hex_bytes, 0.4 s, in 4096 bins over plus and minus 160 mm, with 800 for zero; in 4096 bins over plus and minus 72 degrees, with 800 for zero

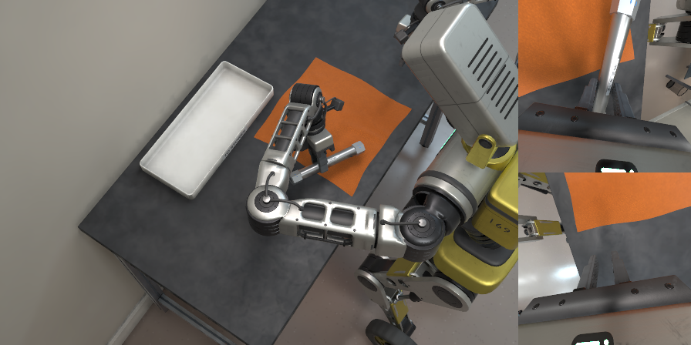R 302 1396 973, -15 97 -21, -82 0 58, 24. L 61 1414 703, 15 93 -32, 45 -35 -82, 28. Base. Camera 1481, -6 90 43, 100 6 0

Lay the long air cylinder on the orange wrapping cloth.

800800800800800800C80C145EB75680A8A964BFFF800800800
